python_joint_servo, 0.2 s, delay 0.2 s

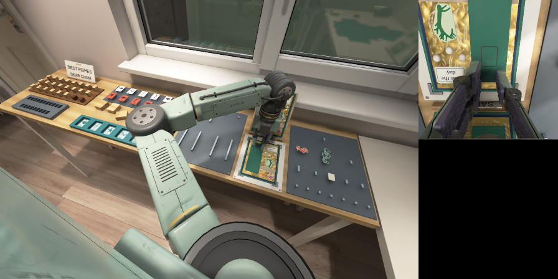R joints -63 87 84 111 -90 -96 123, 686 60 26, -1 0 -100, -15 99 0, 20. Torso joints 582. Base. Camera 224 36 552, 56 30 -77, 46 -89 0
arm.servo_j([-1.095, 1.525, 1.472, 1.937, -1.571, -1.681, 2.154])
arm.gripper.move(0.020)
torso.move(0.582)
base.move(0.000, 0.000, 0.000)

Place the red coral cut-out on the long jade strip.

arm.servo_j([-1.013, 1.555, 1.421, 1.929, -1.615, -1.717, 1.763])
arm.gripper.move(0.038)
